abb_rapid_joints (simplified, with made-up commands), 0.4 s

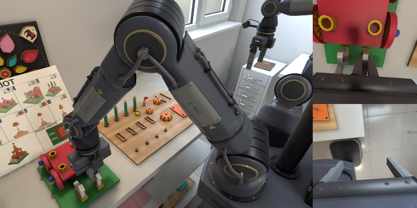R joints -5 -20 -10 121 -24 78 0, 251 -319 263, 0 0 -100, 0 -100 0, 110. L joints 26 27 -9 105 -20 39 -19, 382 431 50, 0 0 -100, 0 -100 0, 11. Torso joints 485. Base. Camera -23 580 600, 57 -59 -57, -71 -71 3
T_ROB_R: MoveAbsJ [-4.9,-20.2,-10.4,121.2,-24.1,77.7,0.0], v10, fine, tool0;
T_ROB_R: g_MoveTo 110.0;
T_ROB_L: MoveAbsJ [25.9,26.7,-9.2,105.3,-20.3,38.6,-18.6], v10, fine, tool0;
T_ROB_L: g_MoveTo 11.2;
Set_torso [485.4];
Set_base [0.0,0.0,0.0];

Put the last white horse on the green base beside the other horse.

T_ROB_R: MoveAbsJ [-4.9,-20.2,-10.3,121.2,-24.1,77.7,0.0], v10, fine, tool0;
T_ROB_L: MoveAbsJ [26.0,26.9,-9.2,105.4,-20.3,38.4,-18.6], v10, fine, tool0;
T_ROB_L: g_MoveTo 26.2;
Set_base [-0.1,0.0,0.0];
